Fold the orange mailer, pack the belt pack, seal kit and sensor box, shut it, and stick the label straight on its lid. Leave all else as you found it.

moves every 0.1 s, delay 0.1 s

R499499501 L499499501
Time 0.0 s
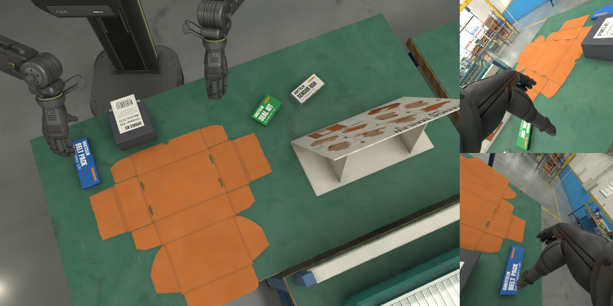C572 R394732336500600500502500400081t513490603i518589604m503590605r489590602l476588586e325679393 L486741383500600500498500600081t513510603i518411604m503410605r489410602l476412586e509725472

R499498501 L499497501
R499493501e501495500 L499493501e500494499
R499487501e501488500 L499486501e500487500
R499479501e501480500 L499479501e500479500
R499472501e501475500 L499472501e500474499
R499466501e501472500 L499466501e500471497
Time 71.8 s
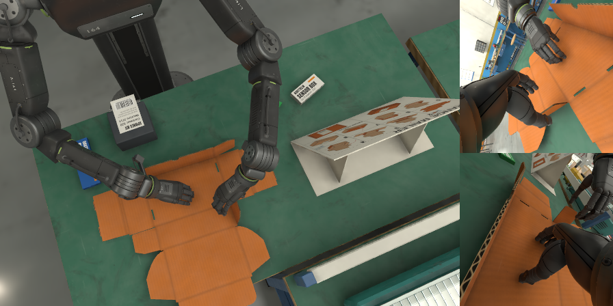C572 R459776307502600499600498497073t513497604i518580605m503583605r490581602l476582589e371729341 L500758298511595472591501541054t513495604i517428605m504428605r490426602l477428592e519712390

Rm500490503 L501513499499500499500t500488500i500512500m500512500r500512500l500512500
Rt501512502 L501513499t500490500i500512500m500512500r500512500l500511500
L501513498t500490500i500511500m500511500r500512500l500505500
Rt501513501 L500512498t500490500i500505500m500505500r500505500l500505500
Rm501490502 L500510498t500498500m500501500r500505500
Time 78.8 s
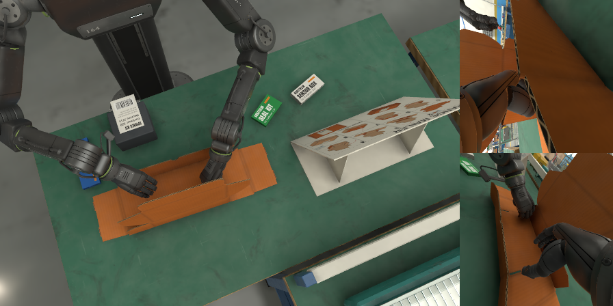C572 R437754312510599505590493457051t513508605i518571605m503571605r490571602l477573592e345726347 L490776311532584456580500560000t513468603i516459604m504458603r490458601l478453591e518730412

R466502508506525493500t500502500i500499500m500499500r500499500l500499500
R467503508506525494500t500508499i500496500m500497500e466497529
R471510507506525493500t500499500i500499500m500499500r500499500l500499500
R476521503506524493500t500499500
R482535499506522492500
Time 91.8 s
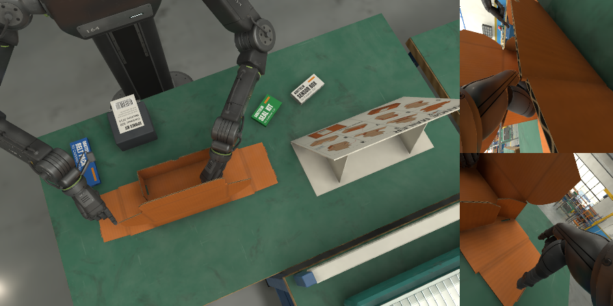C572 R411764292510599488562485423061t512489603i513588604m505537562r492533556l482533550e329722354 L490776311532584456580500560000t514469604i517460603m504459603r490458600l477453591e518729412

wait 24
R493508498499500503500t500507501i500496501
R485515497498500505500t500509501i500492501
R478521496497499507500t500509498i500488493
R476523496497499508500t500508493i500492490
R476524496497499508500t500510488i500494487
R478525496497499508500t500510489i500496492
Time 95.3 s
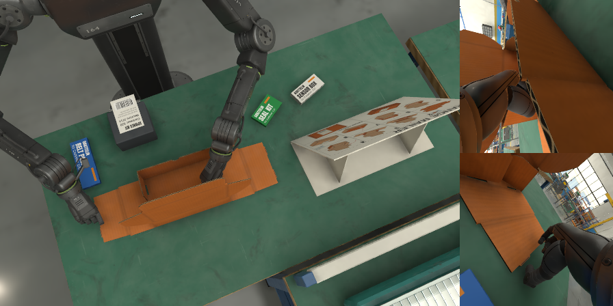C572 R399778291497599483565489424031t513509594i513569593m505537562r492534555l482533550e326722358 L490776311532584456580500560000t514469604i517460603m504459603r490458600l477453591e518729412

Rt501503499i501496498m500499500
Rt501496500i500504500m500500501r500500501l500500501
Rt502496500i500502500
hold
Rt504496500
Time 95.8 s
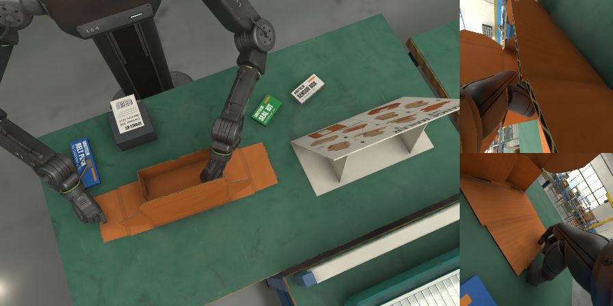C572 R400780291497598483565489425026t510513590i513567592m505537562r492534555l482533550e327723358 L490776311532584456580500560000t514469604i517460603m504459603r490458600l477453591e518729412

R502501499t505496500
R502500500501501497500
R502498500503501492500t506497500
R501495501505500486500
R501493500507500481500
R501490500508500478500t506500499
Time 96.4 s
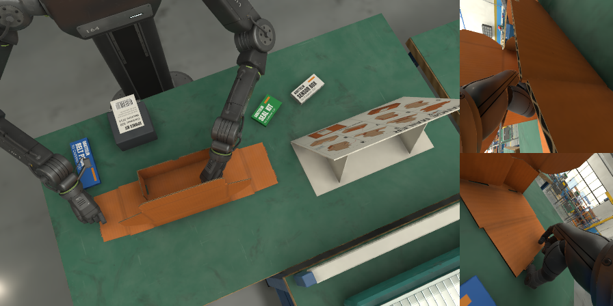C572 R401779291501599485564488424030t511509591i513567592m505537562r492534555l482533550e326722358 L490776311532584456580500560000t514469604i517460603m504459603r490458600l477453591e518729412

R502487499509500476500
R503484500509500475500
R506482500509501474500t507501499e486473490
R508480501509501475500e489472487
R511479501508502476500e492476488
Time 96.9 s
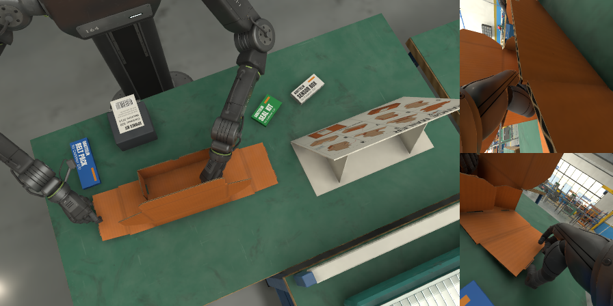C572 R401774292533594496559477423030t510510591i513567592m505537562r492534555l482533550e320714357 L490776311532584457580500560000t514469604i517460603m504459603r490458600l477453591e518729412

R515478502506502482500t509501499e495482491
R521479503t510501499e499493496
R527481505
R531484507t507498499i499502500
R528488505498503500500t505494502i499504502
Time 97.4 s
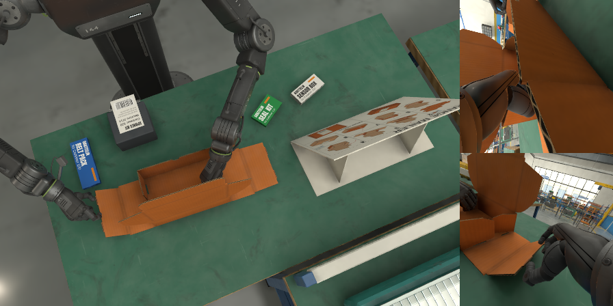C572 R406764294552585503553470421027t516512590i513567592m505537562r492534555l482533550e317707354 L490776311533584456580500560000t514469604i517460603m504459603r490458600l477453591e518729412

R521490501494505503500t502494501i500502500
R515491499491507505500t502489505i500506505
R511490497490508506500t499491503i500501500
R513487499489508506500t500487506i500505506
R517484501489509506500t496487507i500501502
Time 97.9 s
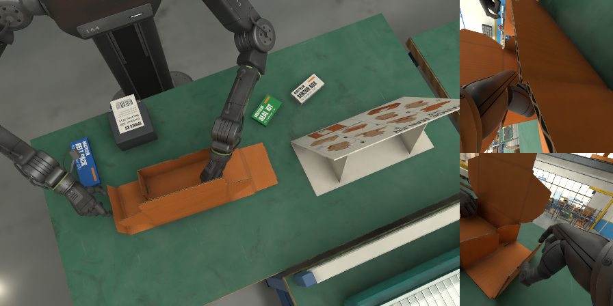C572 R414759295549587495550467420036t520507593i513573595m505537562r492534555l482533550e321717358 L490776311532584456580500560000t514469604i517460603m504459603r490458600l477453591e518729412

R521480503488509505500t497488506i500506507
R524478504488510504500t495495504
R527478505490510504500t497498504i500506506
R531479506492510505500t498501504i500502503
R535481507496509505500t501502503i500502503
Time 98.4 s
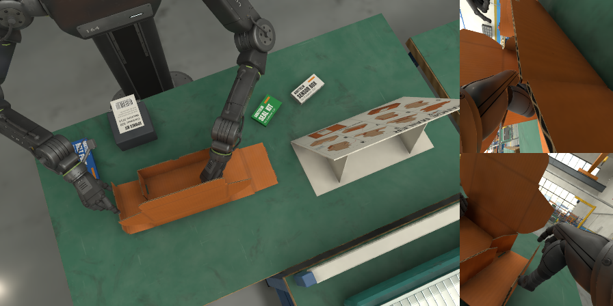C572 R420752296542588478545459421053t513493601i512580602m505537562r492534555l482533550e329729365 L490776311532584456580500560000t514469604i517460603m504459603r490458600l477453591e518729412

R539485507499508505500t503507502
R540490506503506505500t504502501i501506499e546519488
R540495506505505505500e545514486
R536500506506504505500t501497500
R532504506507503505500t500499500i500499500
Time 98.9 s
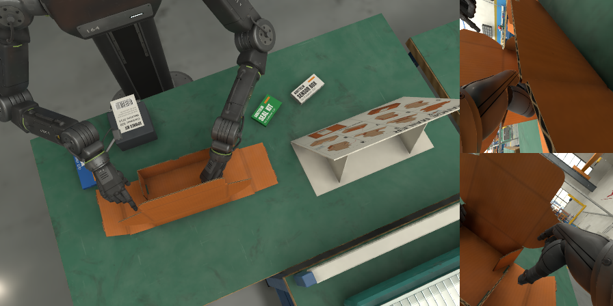C572 R434746299533590472539460417056t513494604i513587604m505537562r492534555l482533550e346738363 L490776311532584456580500560000t514469604i517460603m504459603r490458600l477453591e518729412

R530508506508502505500t499497499i500501500
R528511505509501505500
R527511505509501505500
R525511504509501504500
R519508503507501503500
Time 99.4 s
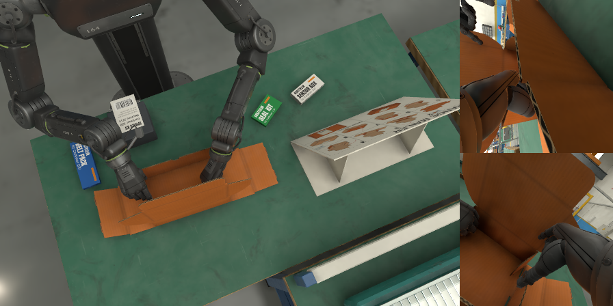C572 R444748302526594479538470413060t513490604i513589604m505537562r492534555l482533550e360741360 L490776311532584456580500560000t514469604i517460603m504459603r490458600l477453591e518729412

R512505501
hold
hold
hold
hold
hold
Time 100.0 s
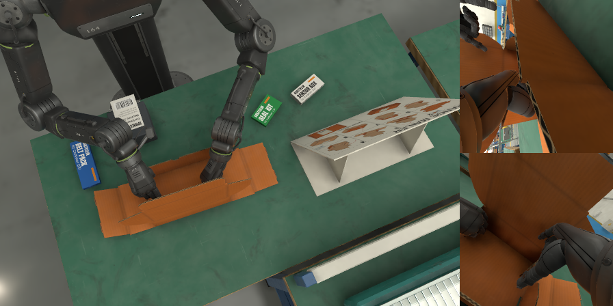C572 R450751304523596486538478410061t513490603i513589604m505537562r492534555l482533550e366741359 L490776311532584456580500560000t514469604i517460603m504459603r490458600l477453591e518729412

hold
R500501497
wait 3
R496495497500499501500i500499500
R490490496500498501500t500504501i500498501
R474492492500496503500t500507502i500496501
R459499488500494504500t500506501i500494501
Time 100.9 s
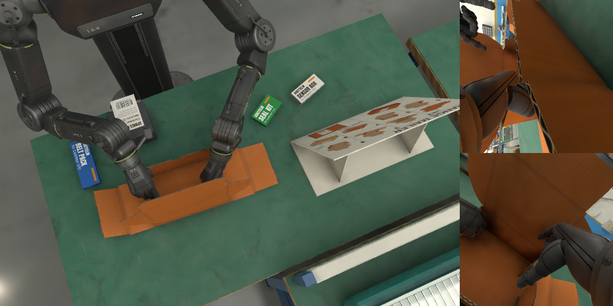C572 R448749303523596486539478411059t513491604i513588604m505537562r492534555l482533550e365740358 L490776311532584456580500560000t514469604i517460603m504459603r490458600l477453591e518729412

R444507484500492505500t500505499i500494500
R435510482499491506500t500508501i500491502m500500499r500500499l500500499
R431512481499490507500t500500499i500499499m500499500r499500500l500500501e432472501
R429512480499490507500t500502497i500494491m500500501r500500501l500500501
R429512480500490507500t500506490i500493486m500500501r500500501
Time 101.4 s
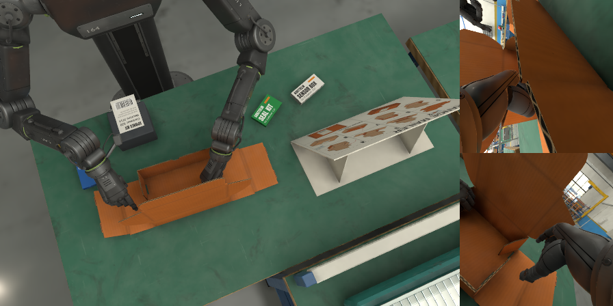C572 R428751298518597487549479415045t513500605i513578606m505537562r492534555l482533550e345735357 L490776311532584456580500560000t514469604i517460603m504459603r490458600l477453591e518729412

R430511480500491507500t500511491i499494494l500500499
R438510482500492506500t500512497i500492501m500500498r500500498l500500498
R449508485499493505500t500499497i500498496m500500499r500500499l501500500
R466506489t500499494i500500494
Rt500498494i500502495m500500501r500500501l500500501
